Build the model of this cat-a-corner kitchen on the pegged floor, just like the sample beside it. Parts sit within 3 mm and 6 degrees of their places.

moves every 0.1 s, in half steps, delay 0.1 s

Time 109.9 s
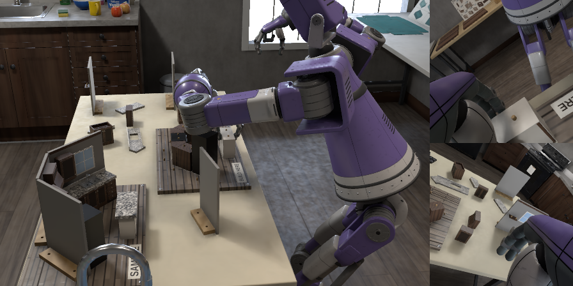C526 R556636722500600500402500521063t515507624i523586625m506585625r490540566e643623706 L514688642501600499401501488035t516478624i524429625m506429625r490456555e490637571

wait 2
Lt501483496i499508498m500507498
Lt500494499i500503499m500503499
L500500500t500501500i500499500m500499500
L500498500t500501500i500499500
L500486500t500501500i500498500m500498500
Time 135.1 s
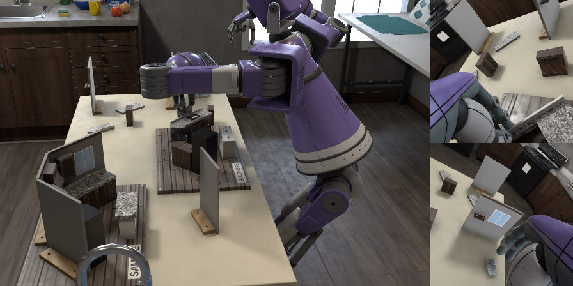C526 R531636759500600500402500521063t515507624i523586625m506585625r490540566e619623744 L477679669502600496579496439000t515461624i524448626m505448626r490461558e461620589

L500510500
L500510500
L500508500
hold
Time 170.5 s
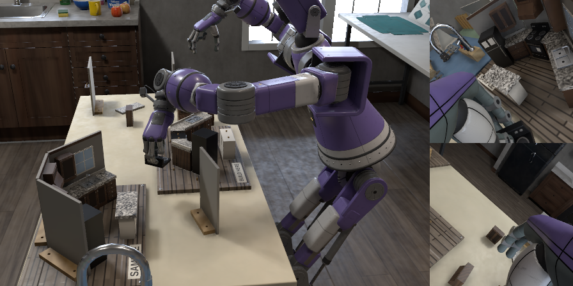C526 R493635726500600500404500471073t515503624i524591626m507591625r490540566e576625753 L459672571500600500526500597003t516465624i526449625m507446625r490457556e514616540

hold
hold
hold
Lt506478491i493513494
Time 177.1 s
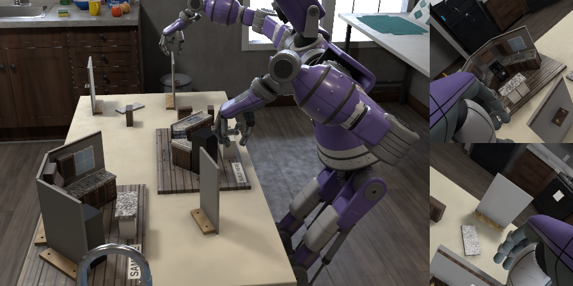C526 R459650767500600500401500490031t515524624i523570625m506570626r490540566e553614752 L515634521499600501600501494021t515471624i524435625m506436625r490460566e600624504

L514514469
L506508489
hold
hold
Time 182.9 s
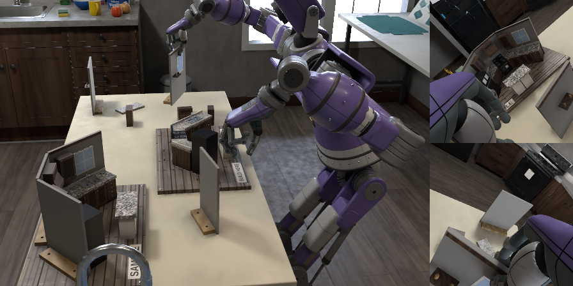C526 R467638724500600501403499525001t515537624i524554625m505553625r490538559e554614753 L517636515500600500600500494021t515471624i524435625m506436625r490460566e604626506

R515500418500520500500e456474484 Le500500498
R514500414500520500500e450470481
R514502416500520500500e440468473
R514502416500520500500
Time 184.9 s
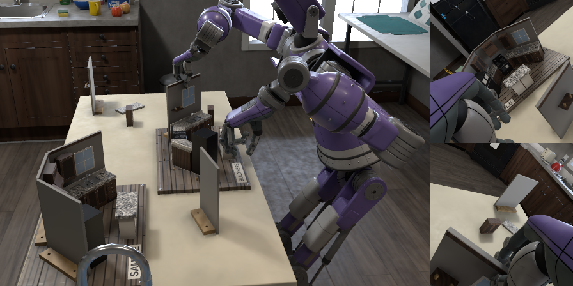C526 R475652674500600502420499560001t515537624i524554625m505553625r490538559e516601730 L517636515500600500600500494021t515471624i524435625m506436625r490460566e604626506

R502502491
R502504491502500502500
R502504491
R502504491
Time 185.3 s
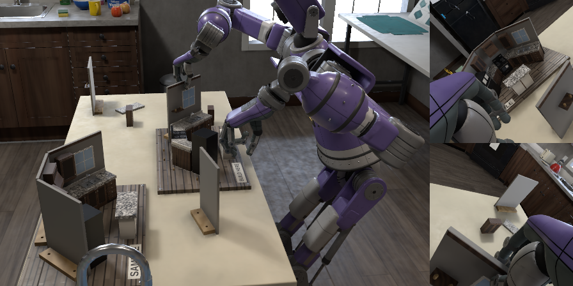C526 R475653673500600503420498560001t515537624i524554625m505553625r490538559e515601729 L517636515500600500600500494021t515471624i524435625m506436625r490460566e604626506

R502506491
R503508495
R502508500
R500508500500502500500
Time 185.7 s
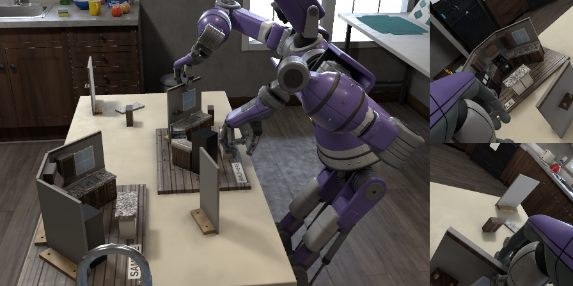C526 R476654671500600503420498560001t515537624i524554625m505553625r490538559e513602728 L517636515500600500600500494021t515471624i524435625m506436625r490460566e604626506

R498510500
R498510500
R500508500
hold
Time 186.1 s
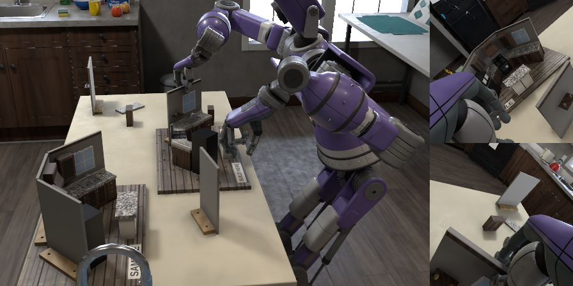C526 R476657671500600503421498561001t515537624i524554625m505553625r490538559e513603727 L517636515500600500600500494021t515471624i524435625m506436625r490460566e604626506

R500502500
R500502500
Re502494500
hold
hold
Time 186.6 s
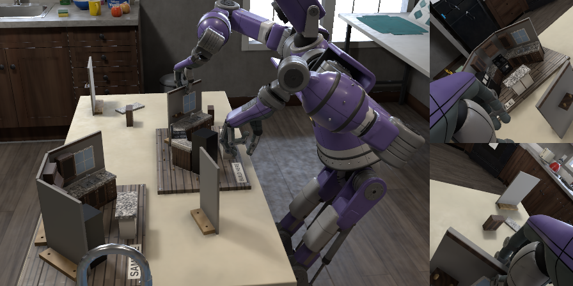C526 R476657671499600503421498561001t515537624i524554625m505553625r490538559e513602727 L517636515500600500600500494021t515471624i524435625m506436625r490460566e604626506

Rt502516494i498492497m500492496
Rt501506498i499497499m500497499
Rt500499500i500501500m500501500
R500496500t500499500i500501500m500501500
R500486500t500499500i500502500m500502500
R500472500t500498500i500502500m500502500
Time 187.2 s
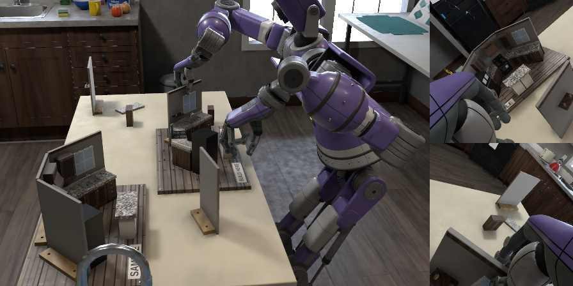C526 R476657671500600503421498561005t515535624i524555625m506555625r490538559e513602727 L517636515500600500600500494021t515471624i524435625m506436625r490460566e604626506

R499456504t500495500i500506500m500507500r500500501e513464502
R501446514t500489500i500512500m500513500r500501504e522460510
R504452540500498500500i500512500m500512500r500501505e541480533
R505470568500496500500t500494500e560506556
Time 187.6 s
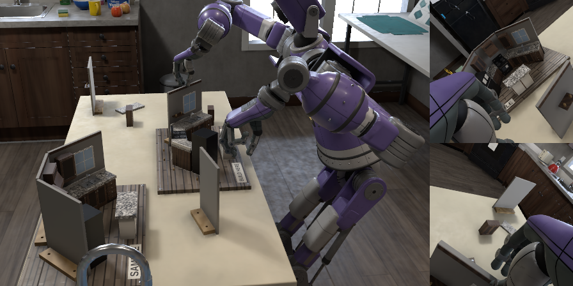C526 R476648673499600503421497561017t515530624i523561625m506562625r490538560e516596728 L517636515500600500600500494021t515471624i524435625m506436625r490460566e604626506

R504482597500492500500r500502504
R506488617500490500500m501501500
R507494623500490500500r500501502
R508496625500490500500
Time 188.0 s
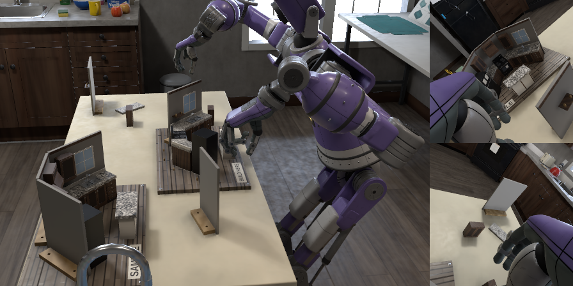C526 R477643692499600503418498557031t515524624i524569625m506569625r490540565e533602743 L517636515499600500600501494021t515471624i524435625m506436625r490460566e604627506

R508500625500490500500
R506500625500490500500
R506500625500490500500
R507502623500490500500
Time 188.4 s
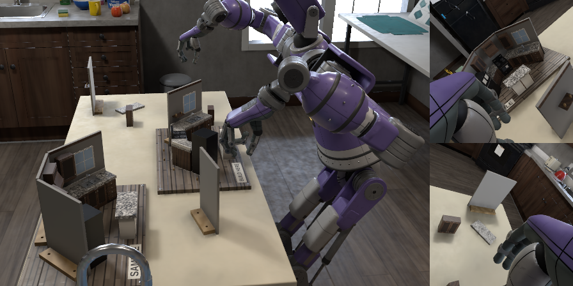C526 R479643720499600502413499550031t515524624i524569625m507569625r490540566e557616753 L517636515500600500600500494021t515471624i524435625m506436625r490460566e604627506

R507502623500490500500
R507504623500492500500e542530498
R507506611500492500500e530524498
R504510597500494500500e520514498
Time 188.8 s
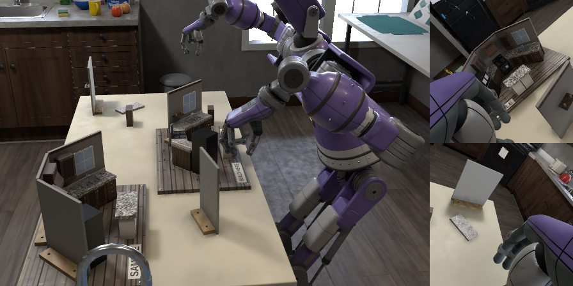C526 R481643747500600501410499544031t515524624i524569625m507569625r490540566e571623754 L517636515500600500600500494021t515471624i524435625m506436625r490460566e604626506

R505512568502496500500e508510498
R503512538e506506499
R501508516
hold
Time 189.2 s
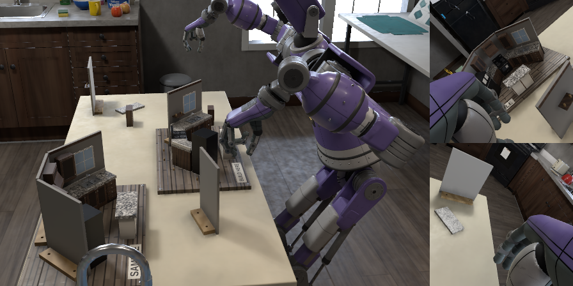C526 R482645763500600501409500541031t515524624i524569625m507569625r490540566e574626754 L517636515500600500600500494021t515471624i524435625m506436625r490460566e604626506

hold
hold
B502498504
B507494514
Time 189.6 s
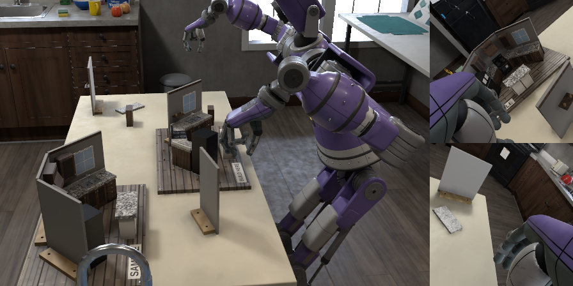C526 R482646763500600501409499541031t515524624i524569625m507569625r490540566e574626754 L517636515500600500600500494021t515471624i524435625m506436625r490460566e604626506

B514488529
B521482544
B527477555
B531474564
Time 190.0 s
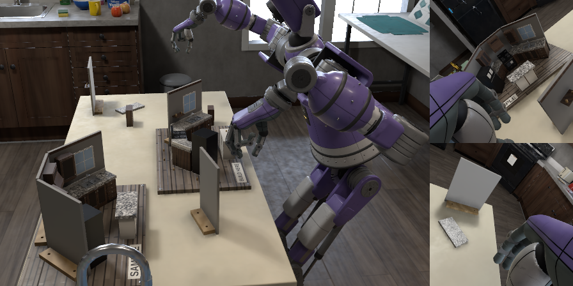C526 R466645758499600501406499533031t515524624i524569625m507569625r490540566e558626756 L521636513499600500600501502021t515471624i524435625m506436625r490460566e608626511

B533472569
B534472571
B533473567
B531475562
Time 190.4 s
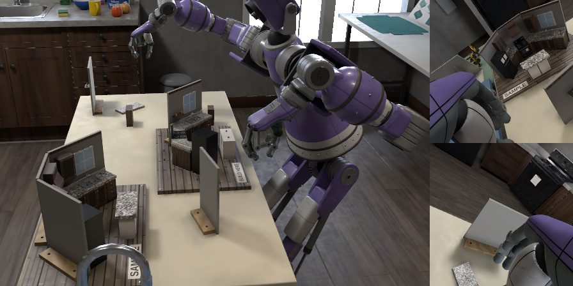C526 R425646739499600501401499513031t515524624i524569625m507569625r490540566e516626756 L530636511499600500597501523021t515471624i524435625m506436625r490460566e616626527

B526478554
B520483542
B513489527
B505496512
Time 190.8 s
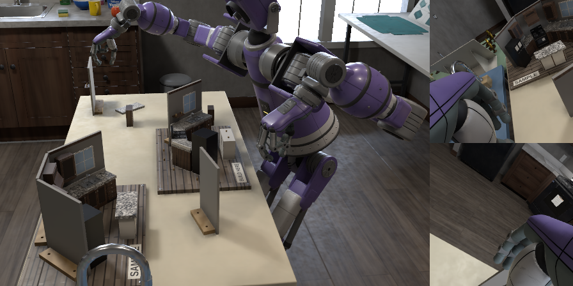C526 R396646718500600501400500496031t515524624i524569625m507569625r490540566e483626750 L537636511500600500592500539021t515471624i524435625m506436625r490460566e620626541

hold
hold
hold
hold
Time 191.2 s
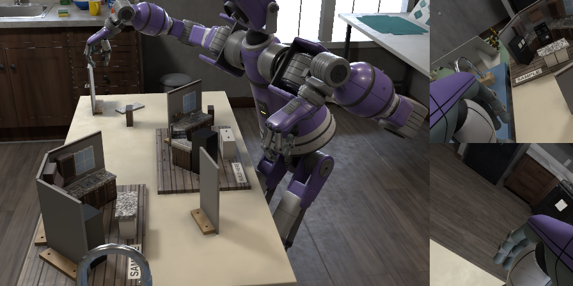C526 R394646714499600501400499494031t515524624i524569625m507569625r490540566e479626748 L539636510499600500591501541021t515471624i524435625m506436625r490460566e620626542

hold
hold
hold
R492496514
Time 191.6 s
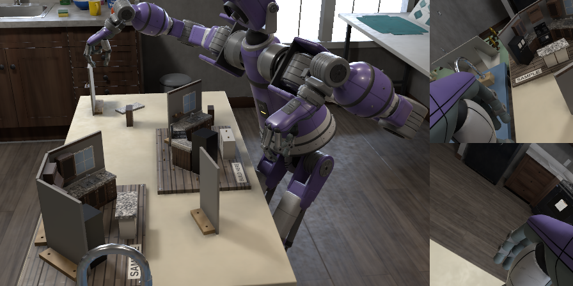C526 R393646715499600501400499494031t515524624i524569625m507569625r490540566e480626748 L539636510500600500591500541021t515471624i524435625m506436625r490460566e620626542

R482492534500498500500
R469494561500494500500
R455498586500492500500
R446500602500492500500
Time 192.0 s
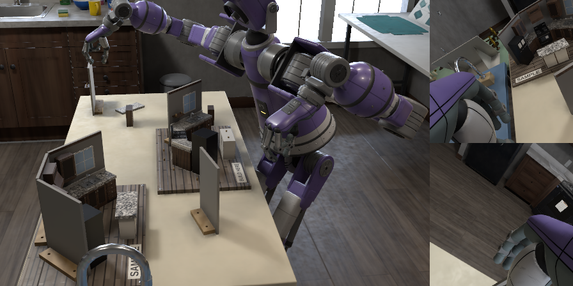C526 R390645722499600501400499492031t515524624i524569625m507569625r490540566e479625748 L539636510500600500591500541021t515471624i524435625m506436625r490460566e620626542

R443504607500492500500
R449510595500492500500
R460518577500494500500
R478522545500496502500
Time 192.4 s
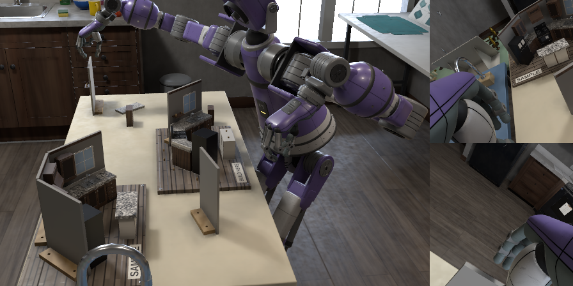C526 R378646744500600500401500486031t515524624i524569625m507569625r490540566e472620745 L539636510500600500591500541021t515471624i524435625m506436625r490460566e620626542

R492524520
R499516504
hold
hold
